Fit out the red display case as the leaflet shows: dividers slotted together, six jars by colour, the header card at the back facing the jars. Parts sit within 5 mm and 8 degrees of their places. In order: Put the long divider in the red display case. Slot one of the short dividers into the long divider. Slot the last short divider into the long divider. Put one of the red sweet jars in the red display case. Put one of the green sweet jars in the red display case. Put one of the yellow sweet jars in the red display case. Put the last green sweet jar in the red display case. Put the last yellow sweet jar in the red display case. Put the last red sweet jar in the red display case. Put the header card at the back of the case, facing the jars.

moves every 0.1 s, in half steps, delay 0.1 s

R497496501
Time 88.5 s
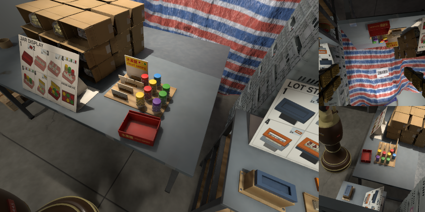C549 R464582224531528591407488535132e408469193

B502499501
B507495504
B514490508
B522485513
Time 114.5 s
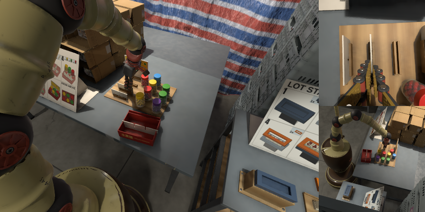C549 R463642410477597511543500590002e454517319

R501464499500502500500
R500446497500506500500
R500438494500512500500
R504432486501522499500
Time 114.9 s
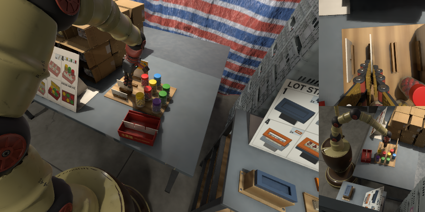C549 R463635410477597512546500589002e454515317

R504432472500532500500
R508442452500538500500
R510456437500540500500
R512474427500538500500
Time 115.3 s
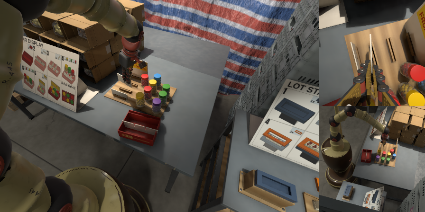C549 R464623403481597517565499576002e451507306

R513486421499538501500
R511494420499538501500
R513496421497540500500
R513494421499538499500
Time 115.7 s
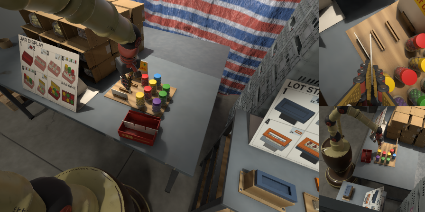C549 R467621388485596523583500556002e447501290

R511496420497538500500
R513498419497538500500
R514498420497540500500
R514498420500540500500
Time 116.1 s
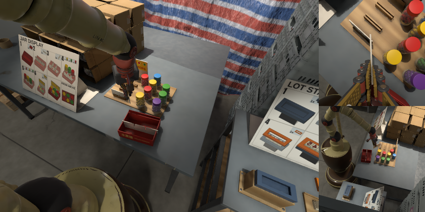C549 R469621372492596525595500531002e443497275

R511500420500538500500
R511502420499538499500
R513502421497538500500
R515502421497540500500
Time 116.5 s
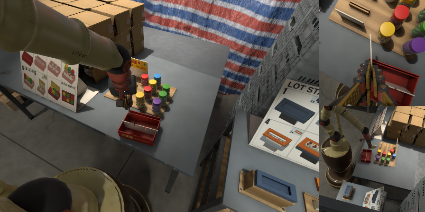C549 R471621356499596527600500503002e438496261

R514506423497538500500
R511514434499534499500
R508522449499530499500
R506524471499522499500
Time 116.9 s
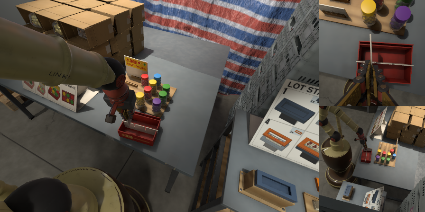C549 R474624342506596526598500478002e432496250

R502520487500514500500
R500510494
R500500497500502500500
R500496497
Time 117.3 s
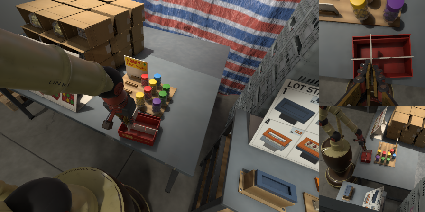C549 R474628339508596525595500469002e432497249

hold
hold
R503506497
R506512497
R503518497
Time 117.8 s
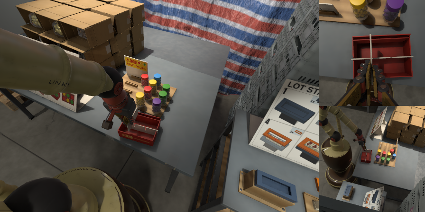C549 R474628339508596525595500469002e432497250

R501520499
R500522497
R500524497
R500528497
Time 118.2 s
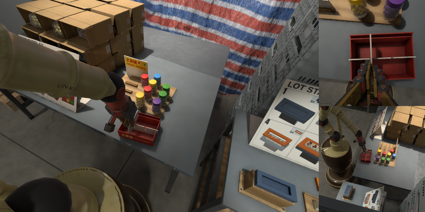C549 R475633339508597525595500469002e434497253

R500534497
R500532497
R500530497
R500522497
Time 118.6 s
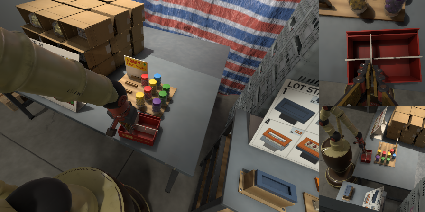C549 R475640339508597525595500469002e437498258

R500514497
R500506497
hold
hold
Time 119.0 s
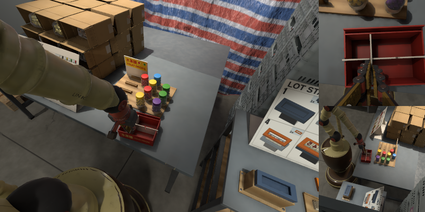C549 R475643339508596525595500469002e438499261

R500502497500500500510
hold
hold
hold
hold
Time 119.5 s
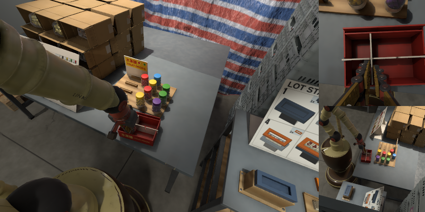C549 R475644339508596525595500469011e438499261

R500494497
hold
R500496497
hold
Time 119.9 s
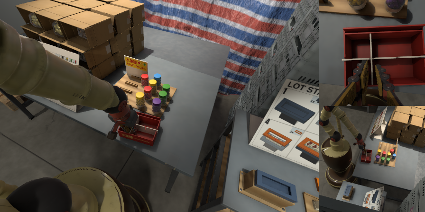C549 R475644339508596525595500469016e438499261

hold
R500482497
R501466499
R500452500500492500500
R498448504500484500514
R493450519500474500500
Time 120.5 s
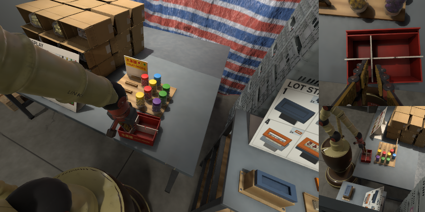C549 R474639339508596525596500471016e436498257

R490458536500468500500
R486470547500462500500
R484480554501462501500
R481486557501462501500
